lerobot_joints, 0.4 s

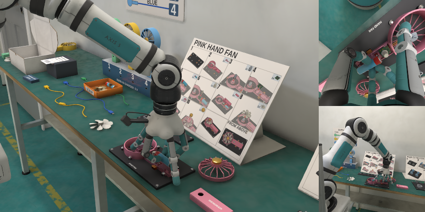R joints 33 26 99 3 57 -38, 520 -281 34, 0 6 -100, 100 6 0, 16, tips 0 -16 132, 96 -31 143, 9 13 132, -9 13 132, -95 -31 143. Torso joints 521. Base. Camera 63 -948 545, 51 76 -40, 83 -56 0
{"j1.pos": 32.7, "j2.pos": 26.5, "j3.pos": 98.6, "j4.pos": 3.3, "j5.pos": 56.6, "j6.pos": -38.1, "grip.pos": 10, "thumb_x.pos": 0.0, "thumb_y.pos": -15.6, "thumb_z.pos": 132.2, "index_x.pos": 95.6, "index_y.pos": -30.7, "index_z.pos": 142.9, "middle_x.pos": 8.7, "middle_y.pos": 13.5, "middle_z.pos": 132.4, "ring_x.pos": -8.7, "ring_y.pos": 13.5, "ring_z.pos": 132.0, "little_x.pos": -95.0, "little_y.pos": -30.6, "little_z.pos": 143.2, "t1.pos": 521.0, "forward.pos": 0.0, "left.pos": 0.0, "turn_left.pos": 0.0}

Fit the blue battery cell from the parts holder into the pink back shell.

{"j1.pos": 32.6, "j2.pos": 27.7, "j3.pos": 98.7, "j4.pos": 3.3, "j5.pos": 55.4, "j6.pos": -38.7, "grip.pos": 1, "thumb_x.pos": 0.0, "thumb_y.pos": -8.6, "thumb_z.pos": 127.1, "index_x.pos": 100.5, "index_y.pos": -32.5, "index_z.pos": 139.4, "middle_x.pos": 6.1, "middle_y.pos": 6.2, "middle_z.pos": 127.1, "ring_x.pos": -7.7, "ring_y.pos": 5.5, "ring_z.pos": 127.0, "little_x.pos": -99.7, "little_y.pos": -32.0, "little_z.pos": 139.8, "t1.pos": 521.0, "forward.pos": 0.0, "left.pos": 0.1, "turn_left.pos": 0.0}
